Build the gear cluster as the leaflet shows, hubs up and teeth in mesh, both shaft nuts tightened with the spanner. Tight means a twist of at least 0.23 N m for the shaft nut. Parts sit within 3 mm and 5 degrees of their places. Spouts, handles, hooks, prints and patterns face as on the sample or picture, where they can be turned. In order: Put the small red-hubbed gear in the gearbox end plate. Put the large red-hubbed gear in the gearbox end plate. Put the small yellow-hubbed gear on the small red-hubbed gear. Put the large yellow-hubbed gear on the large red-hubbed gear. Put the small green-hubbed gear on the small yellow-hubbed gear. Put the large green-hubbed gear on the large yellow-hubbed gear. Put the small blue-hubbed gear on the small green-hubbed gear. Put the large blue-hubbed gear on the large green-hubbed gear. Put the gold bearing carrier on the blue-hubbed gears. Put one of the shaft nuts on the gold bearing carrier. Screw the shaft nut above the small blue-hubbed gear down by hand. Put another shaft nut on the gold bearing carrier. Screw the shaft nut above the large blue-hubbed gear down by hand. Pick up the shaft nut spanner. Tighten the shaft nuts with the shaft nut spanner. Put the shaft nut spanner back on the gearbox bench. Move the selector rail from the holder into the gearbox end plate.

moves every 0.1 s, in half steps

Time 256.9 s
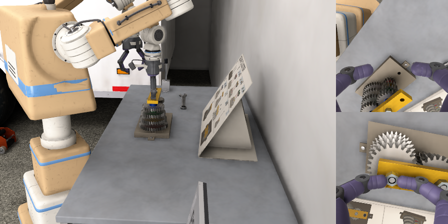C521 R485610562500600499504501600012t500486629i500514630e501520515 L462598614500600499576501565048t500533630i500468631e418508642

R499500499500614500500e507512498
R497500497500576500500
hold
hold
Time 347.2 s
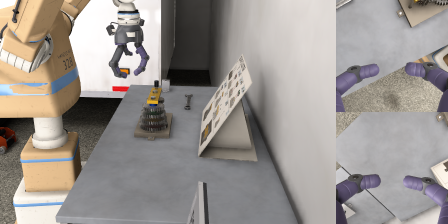C521 R471571493500600500569500573028t500477630i500522631e441494447 L463583625523597487451500413033t500525630i500476631e412512675

hold
hold
hold
hold
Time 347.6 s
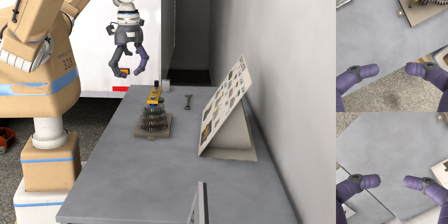C521 R471571493500600500569500573028t500477630i500522631e441494447 L463583625522597487451500413033t500525630i500476631e412511675

hold
hold
hold
hold
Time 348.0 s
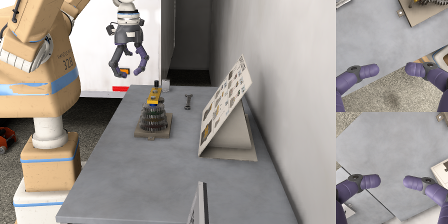C521 R471571493500600500569500573028t500477630i500522631e441494447 L463583625522597487451500413033t500525630i500476631e412511675

done
